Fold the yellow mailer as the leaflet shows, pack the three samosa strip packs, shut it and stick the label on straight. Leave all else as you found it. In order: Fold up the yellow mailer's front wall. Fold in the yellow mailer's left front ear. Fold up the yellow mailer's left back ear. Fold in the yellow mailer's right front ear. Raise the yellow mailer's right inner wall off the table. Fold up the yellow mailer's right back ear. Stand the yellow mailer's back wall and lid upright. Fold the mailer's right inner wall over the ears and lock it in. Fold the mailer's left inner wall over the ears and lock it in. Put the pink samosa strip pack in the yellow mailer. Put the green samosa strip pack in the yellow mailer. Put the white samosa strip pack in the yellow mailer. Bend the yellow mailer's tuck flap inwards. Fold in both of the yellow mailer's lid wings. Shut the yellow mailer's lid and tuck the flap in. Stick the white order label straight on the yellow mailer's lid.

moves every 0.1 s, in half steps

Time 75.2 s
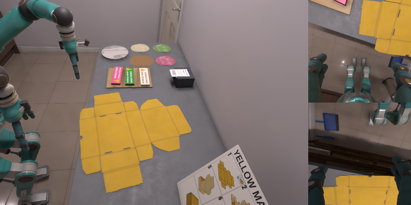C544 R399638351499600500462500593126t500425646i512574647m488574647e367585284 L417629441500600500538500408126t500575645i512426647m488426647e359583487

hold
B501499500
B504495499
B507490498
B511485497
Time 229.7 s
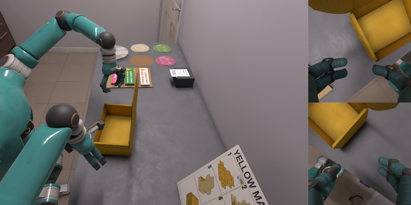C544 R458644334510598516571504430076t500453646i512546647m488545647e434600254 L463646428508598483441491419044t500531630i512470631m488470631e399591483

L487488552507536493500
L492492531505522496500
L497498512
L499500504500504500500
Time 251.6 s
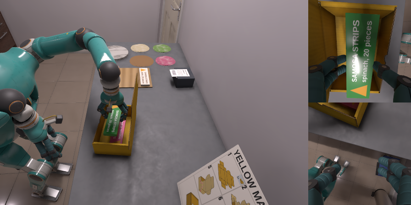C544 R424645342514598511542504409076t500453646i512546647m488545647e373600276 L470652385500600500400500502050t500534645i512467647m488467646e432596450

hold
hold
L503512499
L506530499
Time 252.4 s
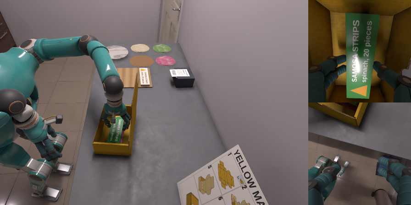C544 R424645342514598511542504409076t500453646i512546647m488545647e373600276 L472667384500600500400500501050t500534645i512467647m488467646e435604449

L504536498
L500524500
L500510500
hold
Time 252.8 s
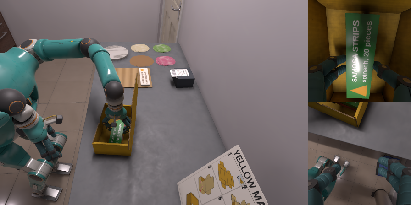C544 R424645342515598511542504409076t500453646i512546647m488545647e373600276 L473672384500600500400500501050t500534645i512467647m488467646e436607449

L500500500
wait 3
Lt500495499i500504499m500503499
Lt500499500i500501500m500501500
Lt500502500i500498500m500498500
Lt500503500i500497500m500497500
Lt500503500i500496500m500496500
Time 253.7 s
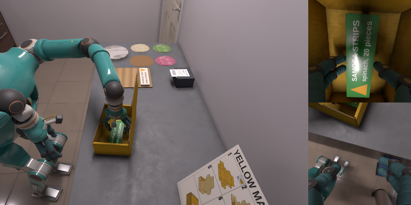C544 R424645342515598511542504409076t500453646i512546647m488545647e373600276 L473672384500600500400500501055t500537645i512465647m488465647e436607449

Lt500507500i500492500m500493500
Lt500509500i500491500m500491500
hold
hold
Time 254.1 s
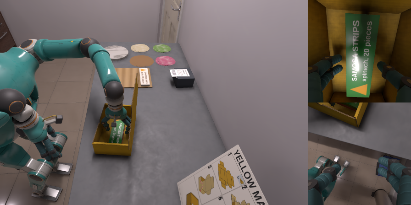C544 R424645342515598511542504409076t500453646i512546647m488545647e373600276 L473672384500600500400500501072t500545646i512456647m488456647e436607449

hold
L499494502
L499480502
L497460501
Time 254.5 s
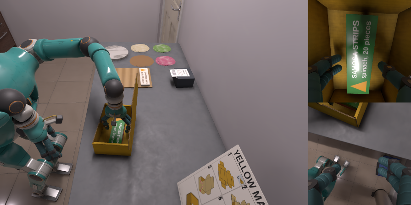C544 R424645342514598511542504409076t500453646i512546647m488545647e373600276 L473669385500600500400500501074t500546645i512456647m488456647e435606450

L494438498e489462495
L488428507
L484428521
L487444549
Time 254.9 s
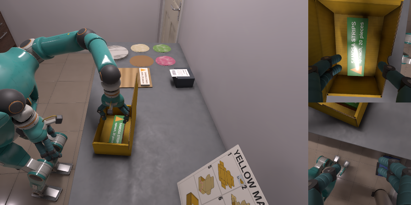C544 R424645342515598511542504409076t500453646i512546647m488545647e373600276 L470654388500600499400500501074t500546645i512456647m488455647e433597452

L495466583502498501500
L499484605502496501500
L502492612500496500500
L501492614500496500500e483490602
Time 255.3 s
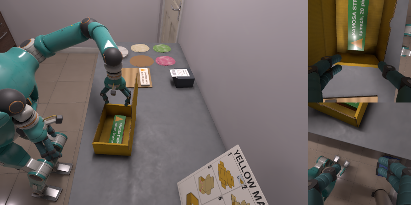C544 R424645342515598511542504409076t500453646i512546647m488545647e373600276 L470650411500600500400500498074t500546645i512456647m488455647e432594473

L501492611e476490594
L502490612502496501500e473498590
L505492611502496501500e471502584
L513496610500496500500e470508578
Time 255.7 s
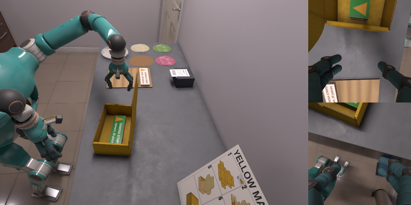C544 R424645342515598511542504409076t500453646i512546647m488545647e373600276 L470648436500600500400500496074t500546645i512456647m488455646e426593493

L523500606500496500500e472508563
L533504606
L541508601502496501500
L548512597502496501500
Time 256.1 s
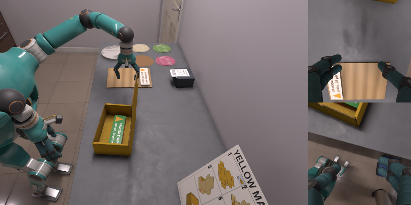C544 R424645342515598511542504409076t500453646i512546647m488545647e373600276 L478649459500600500400500493074t500546645i512456647m488455646e420596505

L554512596500496500500
L557514598
L555514597501496498500e506512502
L557514595
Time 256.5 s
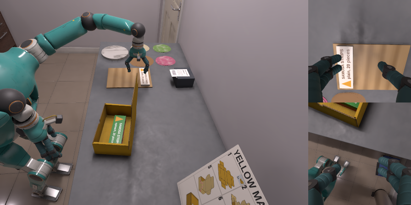C544 R424644342515598511542504409076t500453646i512546647m488545647e373600276 L490652481500600500401500490074t500546645i512456647m488455646e420600508

L557514595501496498500
L545526580
L533540555
L519546529
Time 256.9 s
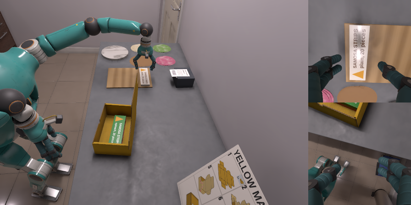C544 R424645342515598511542504409076t500453646i512546647m488545647e373600276 L499659496500600500401500488074t500546645i512456647m488455646e424605505

L508542513
L502528501500498500500
hold
hold
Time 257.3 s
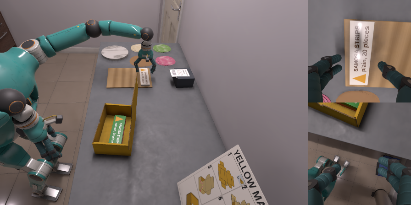C544 R424645342515598511542504409076t500453646i512546647m488545647e373600276 L499664497500600500401500487074t500546645i512456647m488455646e425608506

hold
hold
L499512502
L498524503
L498534503
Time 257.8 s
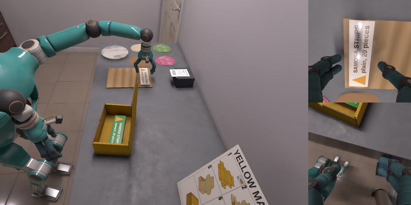C544 R424645342515598511542504409076t500453646i512546647m488545647e373600276 L499667497500600500401500488074t500546645i512456647m488455646e425609506

L498540503
L499536502
L500526500
L501514498
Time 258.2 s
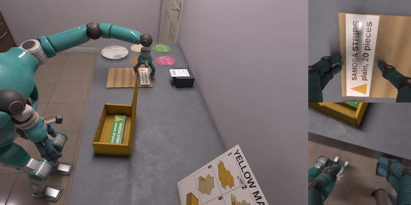C544 R424645342515598511542504409076t500453646i512546647m488545647e373600276 L499674498500600500401500487074t500546645i512456647m488455646e425612508

L500504500
hold
hold
Lt500496500i500504500m500504500
Lt500495500i500505500m500505500
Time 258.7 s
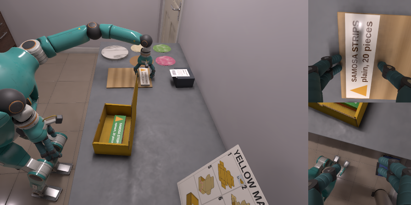C544 R424645342515598511542504409076t500453646i512546647m488545647e373600276 L499675498500600500401500488071t500544645i512457647m488457647e425612508

Lt500495500i500505500m500505500
Lt500495500i500505500m500505500
Lt500495500i500505500m500505500
Lt500495500i500505500m500505500
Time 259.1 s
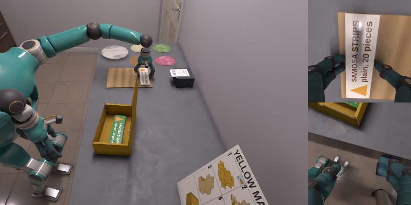C544 R424645342515598511542504409076t500453646i512546647m488545647e373600276 L499675498500600500401500488059t500538646i512463647m488463647e425612508

Lt500495500i500505500m500505500
Lt500495500i500505500m500505500
Lt500499500i500505500m500505500
Lt500497500i500502500m500502500
Lt500494499i500504499m500503499
Lt500490498i500505499m500505499
L500498500i500506499
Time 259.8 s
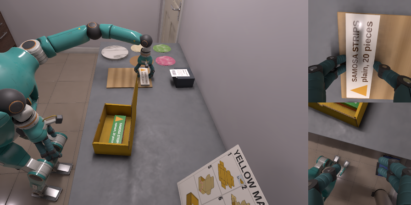C544 R424645342515598511542504409076t500453646i512546647m488545647e373600276 L499675498500600500401500487052t500535646i512466647m488466647e425612508

L500486500t500490498i500507499m500507499
L499472497
L493456488
L486446474500502500500e490466501
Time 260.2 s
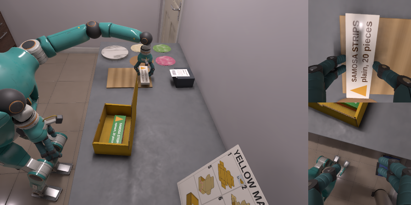C544 R424645342514598511542504409076t500453646i512546647m488545647e373600276 L498671497500600500401500487050t500534645i512467647m488467646e424610508

L468450443500504500500
L452458417
L445462406500504500500
L446462404
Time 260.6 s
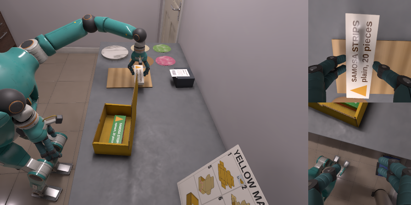C544 R424645342514598511542504409076t500453646i512546647m488545647e373600276 L489660480500600500400500490050t500534645i512467647m488467646e420603510

L445462403499504502500
L445464403499504502500e499470483
L447466402500504500500
L451468400500504500500
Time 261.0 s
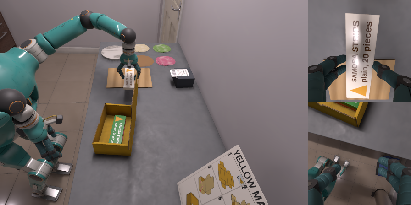C544 R424645342514598511542504409076t500453646i512546647m488545647e373600276 L477652459501600500400501493050t500534645i512467647m488467646e420597507

L461474400499504502500
L471484396499504502500
L481492391e529484431
L488500389500504500500e530486419
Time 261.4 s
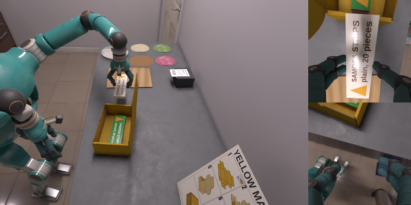C544 R424644342515598511542504409076t500453646i512546647m488545647e373600276 L471648435500600500400500496050t500534645i512467647m488467646e425593495

L494504386500504500500e530494412
L499510386499504502500e528500403
L501510383500504500500
L500510385500504500500
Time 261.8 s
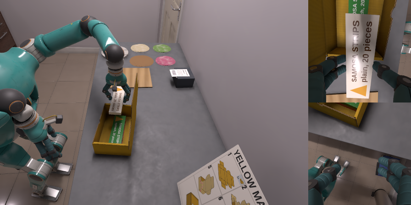C544 R424645342514598511542504409076t500453646i512546647m488545647e373600276 L470650410500600501400500499050t500534645i512467647m488467646e431593473

L499508389498504499500
L500508399
L499506425498502499500
L501504455
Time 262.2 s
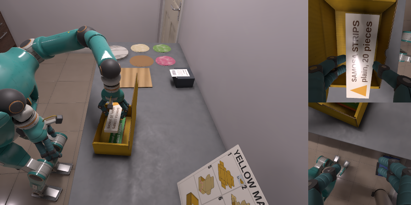C544 R424645342514598511542504409076t500453646i512546647m488545647e373600276 L470651388500600500400500501050t500534645i512467647m488467646e433596453

L501500481
L501500496
L500498500
hold
L500500500
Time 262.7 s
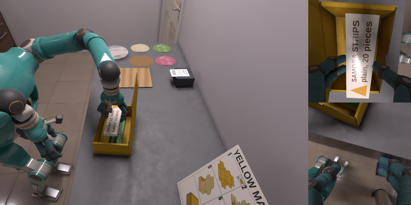C544 R424645342515598511542504409076t500453646i512546647m488545647e373600276 L470652385500600500400500501050t500534645i512467647m488467646e433597450

L503510499
L506524499
L511544498
L513556494500498500500
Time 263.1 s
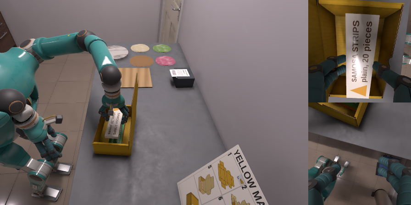C544 R424645342515598511542504409076t500453646i512546647m488545647e373600276 L471657385500600500400500501050t500534645i512467647m488467646e434600450

L511552495e506522492
L506540499e504512493
L500528500
L500520500
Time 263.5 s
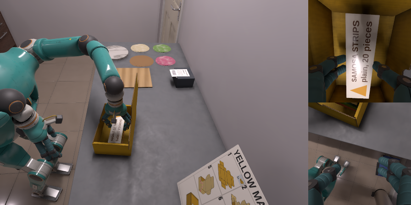C544 R424644342515598511542504409076t500453646i512546647m488545647e373600276 L473667384500600500400500501050t500534645i512467647m488467646e435604449

L500510500
L500504500
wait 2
Lt500494499i500506499m500506499
Lt500498500i500502500m500502500
Lt500501500i500499500m500499500
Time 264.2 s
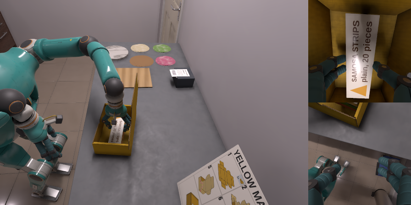C544 R424645342515598511542504409076t500453646i512546647m488545647e373600276 L473668385500600500400500501051t500534645i512467647m488467646e435604449

Lt500502500i500498500m500498500
Lt500503500i500496500m500496500
Lt500504500i500496500m500496500
Lt500508500i500492500m500493500
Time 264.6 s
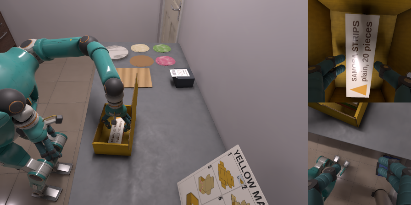C544 R424645342515598511542504409076t500453646i512546647m488545647e373600276 L473668385500600500400500501059t500539645i512462647m488462647e435604449

Lt500506500i500494500m500494500
hold
hold
L500498500
L498488499
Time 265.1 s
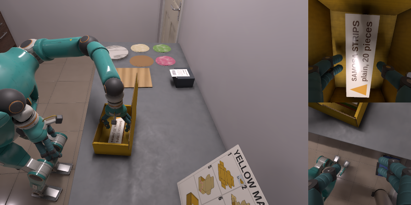C544 R424645342515598511542504409076t500453646i512546647m488545647e373600276 L473668385500600500400500501069t500543645i512458647m488458647e435604449

L496472499
L490446501
L483424501
L476416501
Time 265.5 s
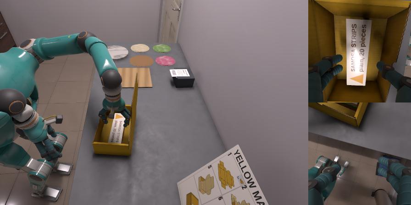C544 R424645342515598511542504409076t500453646i512546647m488545647e373600276 L471657384500600500400500501069t500544645i512458647m488458647e433599450

L473420501
L476442501
L484464499
L493482500
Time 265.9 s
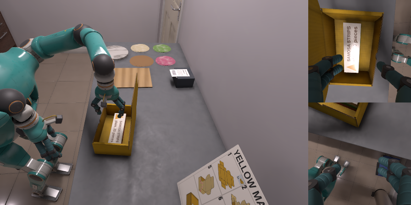C544 R424645342515598511542504409076t500453646i512546647m488545647e373600276 L466644385500600500400500501069t500544645i512458647m488458647e431592451

hold
hold
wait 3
L500502500
hold
